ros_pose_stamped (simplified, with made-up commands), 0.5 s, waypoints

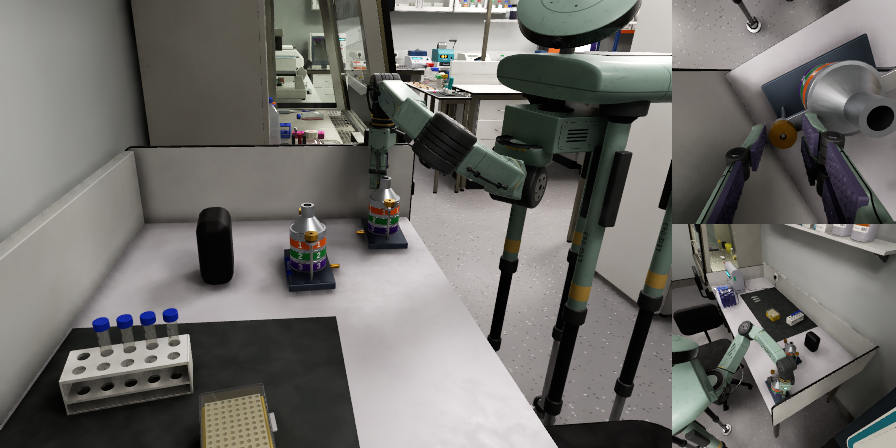R 510 -202 935, 0 0 -100, 61 79 0, 36. Base. Camera 957 965 1312, -25 -89 -38, -97 26 1
pose: {position: {x: 0.5097, y: -0.2024, z: 0.9349}, orientation: {x: -0.323, y: -0.946, z: -0.001, w: 0.002}}
gripper: {position: 0.0364}
base: {forward: 0.0000, left: 0.0000, turn_left: 0.000}

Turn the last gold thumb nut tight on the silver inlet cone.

pose: {position: {x: 0.5100, y: -0.2015, z: 0.9356}, orientation: {x: 0.185, y: -0.983, z: 0.001, w: -0.002}}
base: {forward: -0.0001, left: -0.0001, turn_left: 0.000}
